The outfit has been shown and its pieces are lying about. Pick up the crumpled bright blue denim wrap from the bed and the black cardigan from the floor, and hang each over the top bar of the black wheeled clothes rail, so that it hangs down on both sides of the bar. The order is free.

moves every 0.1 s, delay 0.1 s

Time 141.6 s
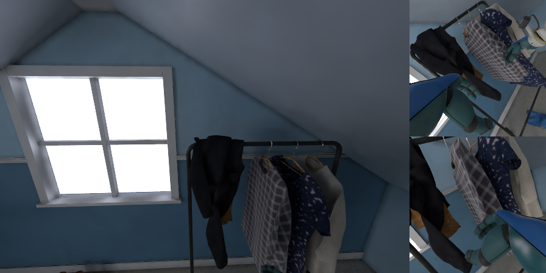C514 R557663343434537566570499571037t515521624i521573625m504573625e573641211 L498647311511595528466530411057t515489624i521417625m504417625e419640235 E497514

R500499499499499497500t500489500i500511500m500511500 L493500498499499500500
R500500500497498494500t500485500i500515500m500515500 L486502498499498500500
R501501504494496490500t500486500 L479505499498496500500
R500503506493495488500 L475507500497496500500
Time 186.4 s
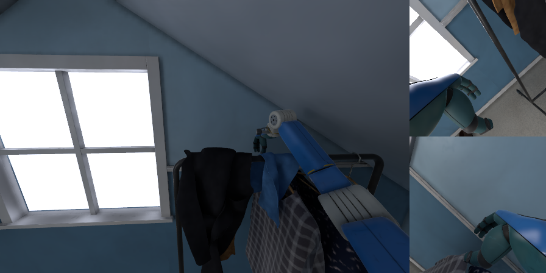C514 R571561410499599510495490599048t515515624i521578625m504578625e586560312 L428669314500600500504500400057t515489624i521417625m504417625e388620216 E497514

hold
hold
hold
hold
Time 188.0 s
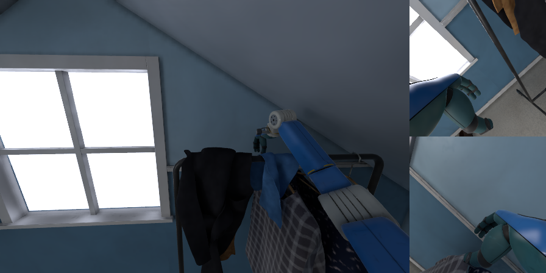C514 R571561410499599510495490599047t515515625i521578625m504578625e586560312 L428669314500600500504500400057t515489624i521417625m504417625e388620216 E497514

hold
hold
hold
hold
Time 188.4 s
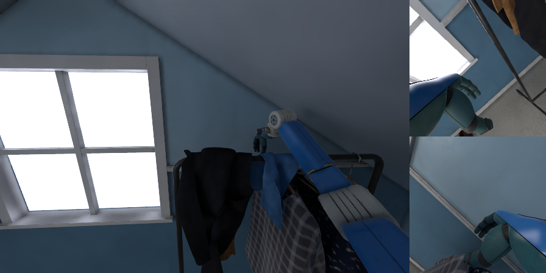C514 R571561410499599510495490599047t515515625i521578625m504578625e586560312 L428669314500600500504500400057t515489624i521417625m504417625e388620216 E497514

hold
R501489495503500500500
R501477493507500500500
R501465489511500501500
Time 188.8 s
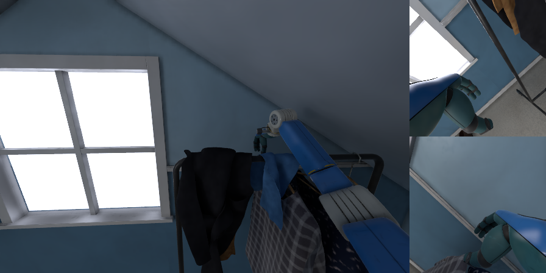C514 R572558409500599514495486599047t515515625i521578625m504578625e588560311 L428669314500600500504500400057t515489624i521417625m504417625e388620216 E497514

R501458487513500501500
R502452483515500501500
R502452480516500501500
R503456474517500501500
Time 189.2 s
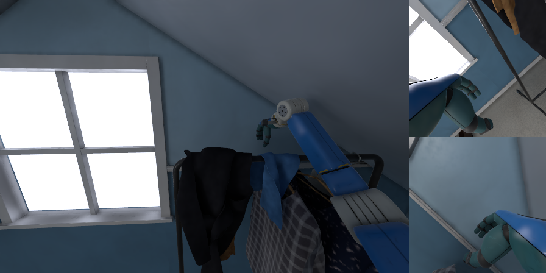C514 R572540404499594534496466594047t515515625i521578625m504578625e593560309 L428669314500600500504500400057t515489624i521417625m504417625e388620216 E497514

R503462467517500501500
R504471457516500501500
R506478449516500501500
R507484443516500501500
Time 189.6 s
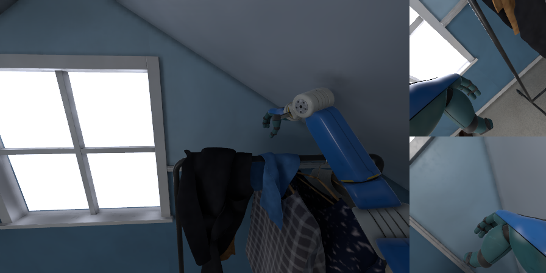C514 R573528390498584554496446584047t515515625i521578625m504578625e604567302 L428669314500600500504500400057t515489624i521417625m504417625e388620216 E497514

R507488439515500501500
R507491438514500501500
R507495438513499501500
R507498439511499501500
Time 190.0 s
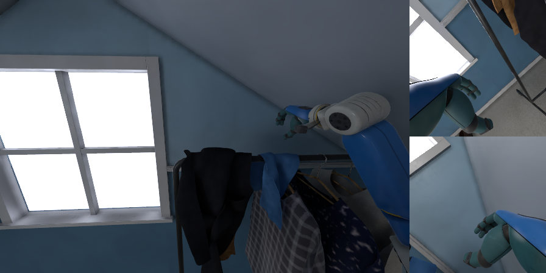C514 R575524370497572569497431572047t515515625i521578625m504578625e612574294 L428669314500600500504500400057t515489624i521417625m504417625e388620216 E497514

R507501441509500501500
R507503444508500500500
R507504449507500500500
R506503459505500500500
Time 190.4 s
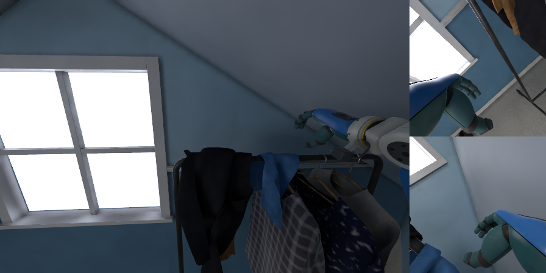C514 R578524345496561579497420561047t515515625i521578625m504578625e620587280 L428669314500600500504500400057t515489624i521417625m504417625e388620217 E497514

R504502469503500501500
R502501483
R501501494500500500500
R500500499
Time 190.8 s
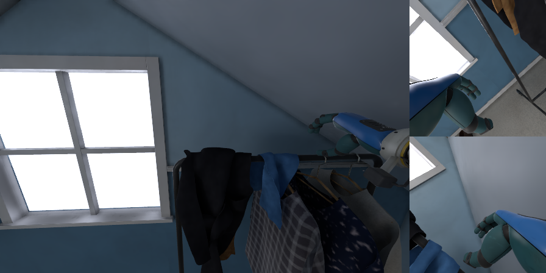C514 R579525337496558581497419558047t515515625i521578625m504578625e620590278 L428669315500600500504500400057t515489624i521417625m504417625e388620217 E497514

hold
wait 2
R500498498
R499497498
hold
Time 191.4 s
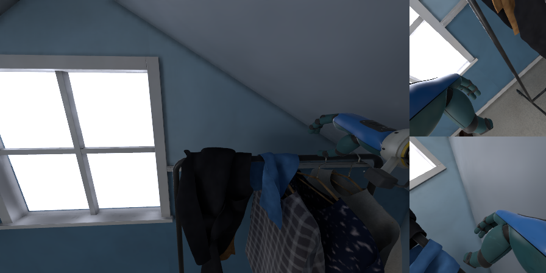C514 R579525337496558581497419558047t515515625i521578625m504578625e621590277 L428669315500600500504500400057t515489624i521417625m504417625e388620217 E497514

hold
R500499498
hold
hold
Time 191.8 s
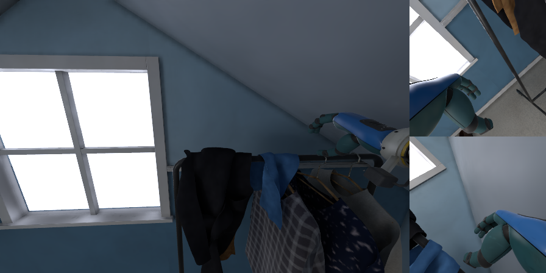C514 R579525337496558581497419558047t515515625i521578625m504578625e621589277 L428669314500600500504500400057t515489624i521417625m504417625e388620217 E497514

hold
hold
hold
hold
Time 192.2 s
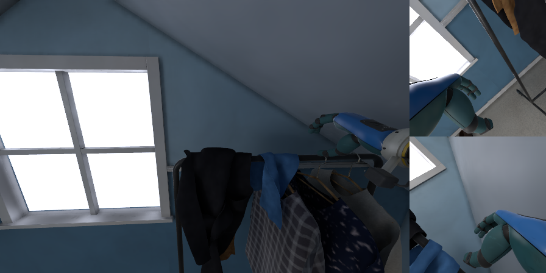C514 R579525337496558581497419558047t515515625i521578625m504578625e621589277 L428669315500600500504500400057t515489624i521417625m504417625e388620217 E497514

hold
hold
hold
hold
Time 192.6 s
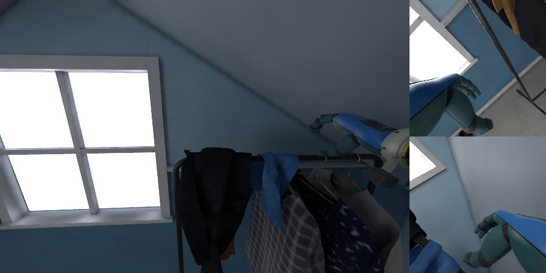C514 R579525337496558581497419558047t515515625i521578625m504578625e621589277 L428669314500600500504500400057t515489624i521417625m504417625e388620217 E497514

done
